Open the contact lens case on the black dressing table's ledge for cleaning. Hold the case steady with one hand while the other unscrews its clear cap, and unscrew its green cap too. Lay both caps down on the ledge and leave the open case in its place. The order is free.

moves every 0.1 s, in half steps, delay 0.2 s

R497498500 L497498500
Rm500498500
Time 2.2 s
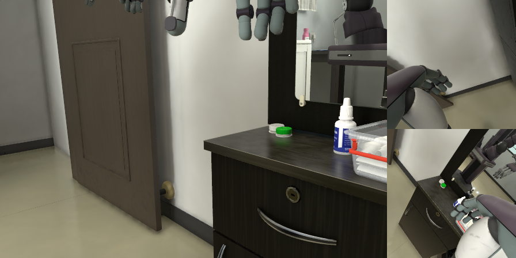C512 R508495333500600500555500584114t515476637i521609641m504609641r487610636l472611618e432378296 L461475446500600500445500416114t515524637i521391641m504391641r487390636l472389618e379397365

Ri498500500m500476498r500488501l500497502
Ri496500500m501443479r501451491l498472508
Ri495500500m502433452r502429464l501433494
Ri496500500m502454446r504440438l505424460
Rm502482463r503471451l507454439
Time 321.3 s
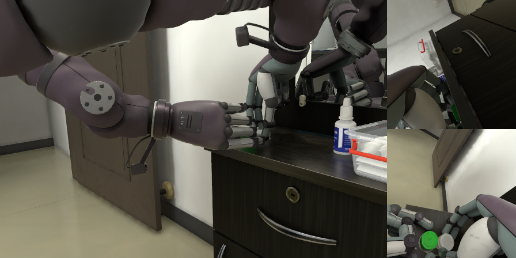C512 R532538412495600501483499598021t515523639i524559641m507559640r491533563l478533557e481488318 L524539407574521564435501576020t515484639i515433640m507465580r491468570l478468562e391473387

Ri496481492r500501497l500501497
hold
hold
Rr500502499l499501499
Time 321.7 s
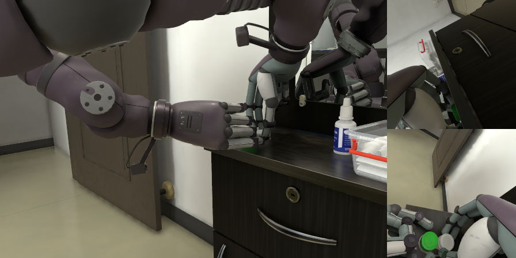C512 R532538412495600500483499598021t514523639i525558641m506559640r491534559l478535553e481488318 L524539407574521564435501576020t515484639i515433640m507465580r491468570l478468562e391473387

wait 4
L499496499t500496500i500504500
hold
Lt500496500i500504500
L499496499t500496500i500504500
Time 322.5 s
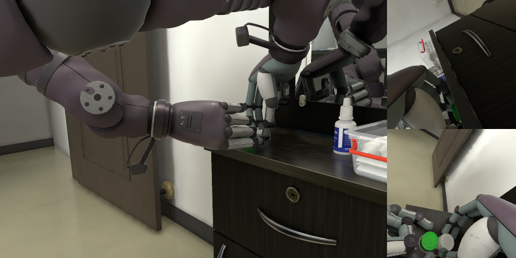C512 R532538412495600500483499598021t514523639i525558641m506559640r491536558l477536552e481488318 L524539407574521564435501576016t515481639i515436640m507465580r491468570l478468562e391473387

Li500499500
Lt500501500i500501500
Lt501490498i502512496m500500498r500500498l500500499
Lt502479495i503524491m500500496r500500496l500500497
Lt503470491i504530486
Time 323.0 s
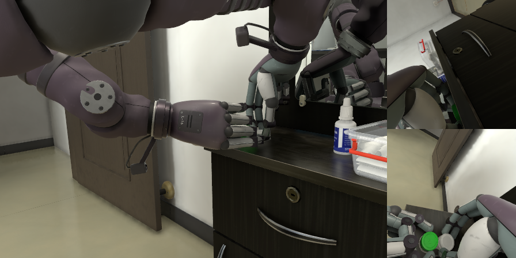C512 R532538412495600500483499598021t514523639i525558641m506559640r491536558l477536552e481488318 L524539407574521564435501576014t515479639i515436641m507465580r491468570l478468562e391472387

Rt505536487 Lt502471491i503528487m500500496r500500496l500499497
Lt503470491i500529487m500500496r500499496l500499497
Li495529486m500500496l500499497
Lm500500496r500499497l500499497
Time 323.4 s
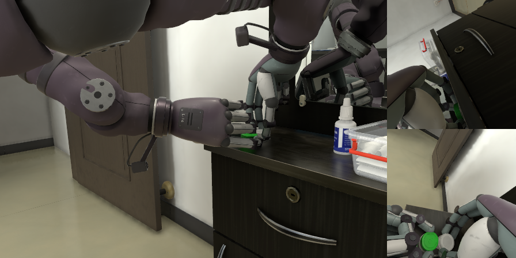C512 R532537412495600501483498598021t514523639i525558640m506559640r491536558l477536552e481488318 L525537407575520564435501576010t517477639i524440640m507465576r491468566l478468559e391472387

Lt502470490m500500496r500499497l500499497
hold
Lt504470490i501528487m500499497r500499497l500499497
hold
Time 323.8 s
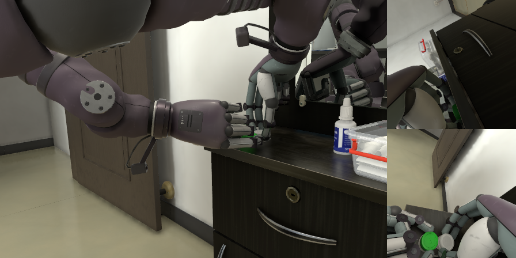C512 R532538412495600501483498598021t515523639i525558640m506559640r491536558l477536552e481488318 L525539407574521563435501576010t515478639i517440640m507465570r491466561l478466555e391473387

hold
Lt505470490m500498498r500498499l499499499
hold
R499498499501498499500
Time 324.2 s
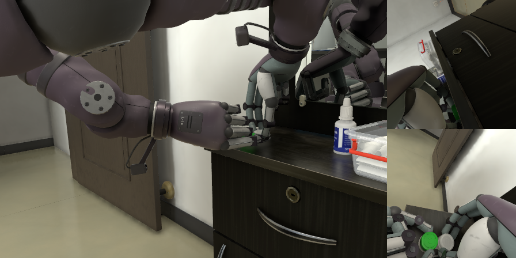C512 R532538412495600500483499598021t515523639i525558641m506559640r491536558l477536552e481488318 L524539407574521563435500576011t515478639i513440640m507464567r491465558l477465552e391473387

R499498499501494499500
R499500499503490500500
R499500499501488501500
R500500497501488501500 L496498502501502499500
R500500497501488501500
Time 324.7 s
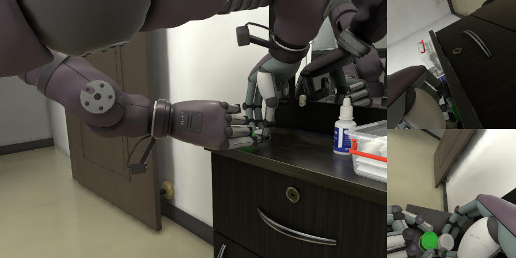C512 R532538412495600501479498598021t515523639i525559641m506559640r491536558l477536552e481489319 L524539406574521563435500576011t516477639i514439640m507462566r491463558l477464552e391472387

R499500499503490500500
Rt504535487i495479491 L499496501500500500500t503471490
L499496501
hold
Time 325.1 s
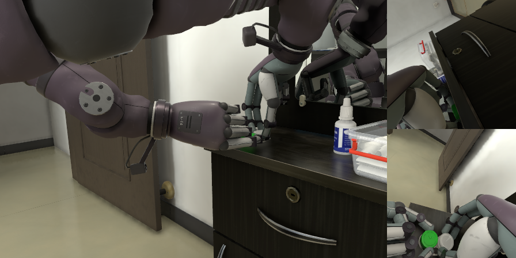C512 R532538412495600501474498596021t516524639i525559641m506559640r491536558l477536552e481490321 L524539406575520563436500577011t516477639i514439640m507462566r491463558l477464552e391472387

R499498499500500500500
hold
hold
R500500497500498500500
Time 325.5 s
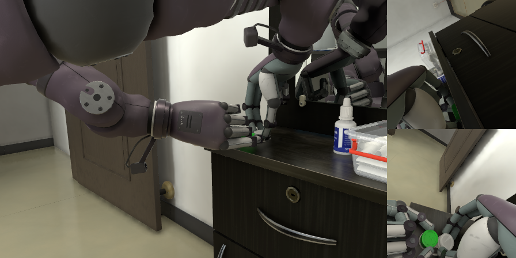C512 R532538412495600501472497596021t517524639i523560641m505559640r491536558l477536552e481490321 L524539407575520563436500577011t516477639i514439640m507462566r491463558l477464552e391472387

R500500497500494500500t502535487
R500498497500492500500 L497498503500500500500t502471491i505529487
R500498497501492499500
R500498497501492499500 L496498504
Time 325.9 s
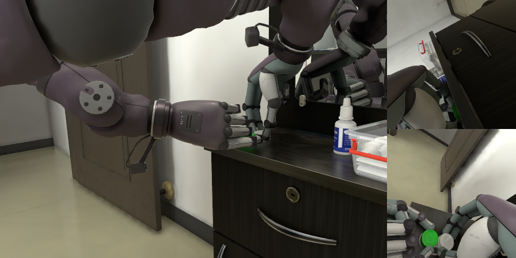C512 R532538412494600501470498595021t517524639i523560641m505559640r491536558l477536552e481490323 L524539406575520563436500577011t516477639i515439640m507462566r491463558l477464552e391472387

R498498496501492499500 L494500503501500501500
R500500497500494500500
Rt500535487
hold
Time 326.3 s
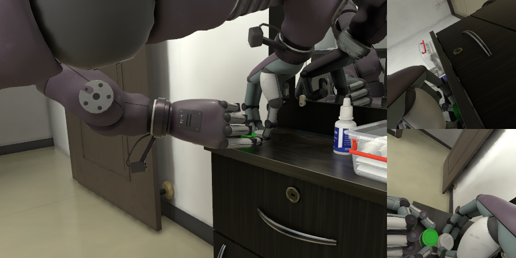C512 R532538412495600501467497594021t517524639i523560641m505559640r491536558l477536552e481491324 L524538407575520562436500577011t516476639i518439640m507462566r491463558l477464552e391472388

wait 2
R500498494499498499500 L496502504
R500498494499494499500t498535487 L496502504500500500500
R500500494499492499500
R501500496500492500500 L495502506
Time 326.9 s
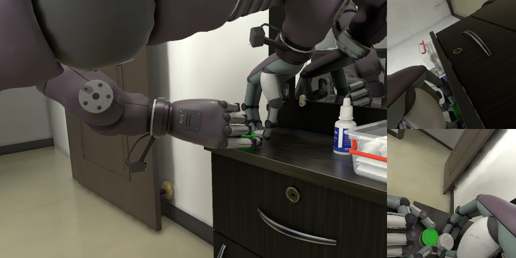C512 R532538412494600501466497594021t517524639i523560641m505559640r491536558l477536552e481491325 L524538407575520562436499577011t516476639i518438641m507462566r491463558l477464552e391472388

R500498494500492500500 L496502507500502500500
R501500493499492499500 Lt503472491
hold
R500500494499496499500t497534487
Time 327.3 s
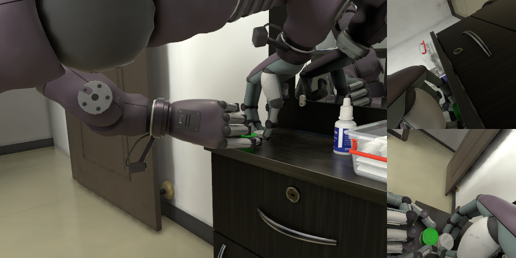C512 R532538412494600501462497592021t517524639i523560641m505559640r491536558l477536552e481492326 L524538407576520562437500577010t516476639i518438641m507462566r491463558l477464552e390472389

hold
hold
R501498496500496500500 L496502507
R501498493500492500500
R501498493500490500500t496534488m501484493 L495502509500500500500
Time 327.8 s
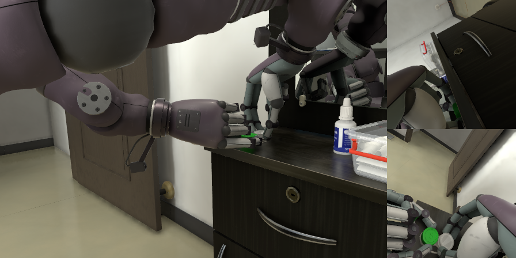C512 R532538412494600501460497592021t517524639i523561641m505559640r491536558l477536552e481492328 L524538407577520561438500578010t517475639i518438641m507462566r491463558l477464552e390472389

R501498493499490499500
R501498493499490499500 L495502509499500499500
R501498493499492499500 L496502510t502475491i500532485
Rt495533488i497477490
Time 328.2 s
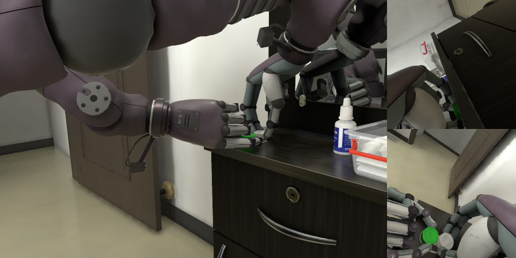C512 R532538412494600501457496590021t517524639i523561642m506560641r491536558l477536552e480492330 L524538407577520561438501578010t518474639i518437641m507462566r491463558l477464552e390472390

R501500493499496499500
Lt497473491i488530486
Rt500531488i496469487m499486494 Lt502489497i493510496
R496494499t508520492i499490497m499487495 L497504500t504491498i497508497
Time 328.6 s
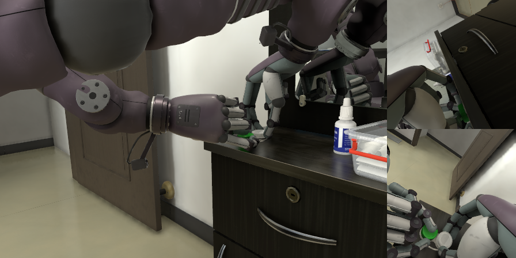C512 R533538411494600500454497589000t510540635i521551638m506550636r491536558l477536552e480493332 L524537407577519561438503578000t515456632i523460632m507462566r491463558l477464552e390473391

R496494499 Lt509489498i502513495
Rt505492506i503508507m500499503r500496512l501496511 Lt508488497i501514494
Rt504494505i503511506m500498502 Lt510486495i503514493
Rt504496504m500497502r500497510 Lt508512506i498488507m500501503r500502502l501501503
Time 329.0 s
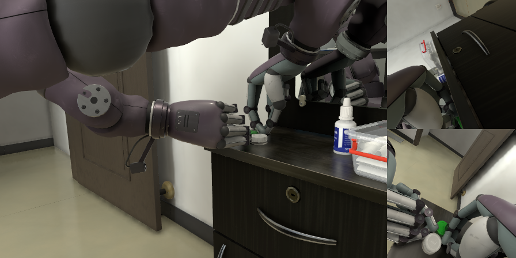C512 R533538411494600500453497588000t511543635i521540635m507551638r491536558l477536552e480493332 L524539408577520561438501578000t507455633i517460633m507462565r491463558l477464552e390473391

Rm500495500 Lt507514506i497489508m499503515r500504512l501504511
Rt502503499i501501501m499498499r500500499l500500499 Lt508510505i498487507m499502514
Rr500501497l500500497 Lt509499501i499496503m500500507r500502506l500502505
Rt502504499i500499501r500500496 Lm500499498r500500499l500499499
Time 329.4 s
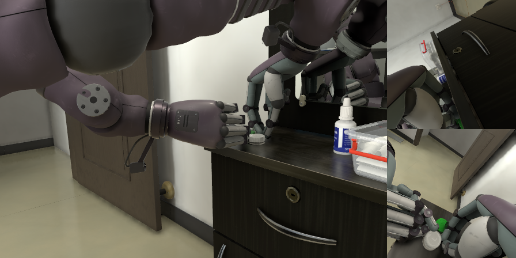C512 R533538411494600500453497588000t514538640i523547639m507549641r491532570l478532563e480492332 L524539408577520561438501578000t507458636i517464635m507464570r491466561l478466555e390473391

R497498500i500500501m500499499r500500496l500501497 L497496500t509500501i499494503r500499497l500499497
R500492500r500501497l500501497 L496490499t509500501i499495503m500500497r500499497
R500490500 L494490497t509501501i499494503
Rr500501499 Ll500500499
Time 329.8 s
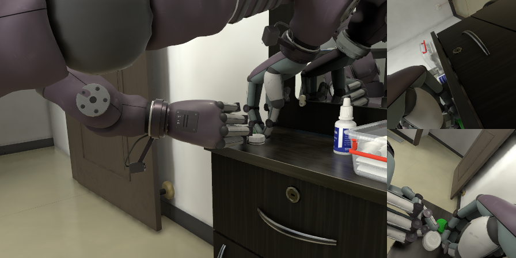C512 R533537411494600500453497588000t514538640i523546640m506549640r491532566l478532559e480492332 L524539408577520561438501578000t507457637i517464635m507464576r491467567l478467560e390472391

Lt509500501i499497502m500500499
Lt508499500i499498501m500500498r500500499l500500499
Lt509498500i500499501m500500498r500499498l500499498
L497496500t509497500i499500500m500500497r500499498
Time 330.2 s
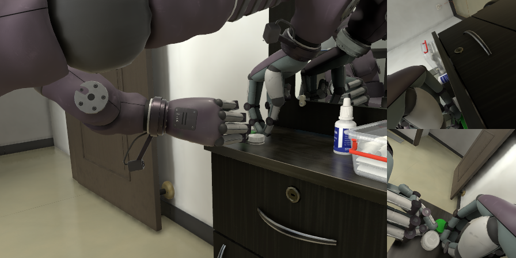C512 R533537411494600500453497588000t514539640i523547640m506549640r491534564l478533557e479492333 L523538407577520561438501578000t507456636i517463636m507464573r491466564l478467558e389471391

R499496499 Lt509496500i500501500m500500497r500499498l500499498
R503486500 L496490499497498503500t509499500i500498500m500500499r500500499
R507470501 L493480499493496507500t509509502i499488503m500500503r500501503l500501502
R508464500500502500500t501501499i500501500m500500499 L491470498488492511500t508521503i498476505m500499505r500502506l500502505
R506470497500506500500t501492500i501509500m500507500r500499503l500500502 L490466499484488515500t507525503i498473505m500499505r500501507l500501506
